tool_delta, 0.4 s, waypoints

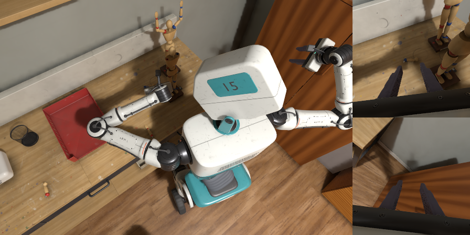R 594 725 728, -8 71 70, 43 -61 66, 50. L -104 906 664, -25 71 66, 93 0 36, 50. Base. Camera 1040, 2 88 47, 100 -2 0

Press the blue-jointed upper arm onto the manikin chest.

R500500500 L529500535490478463494
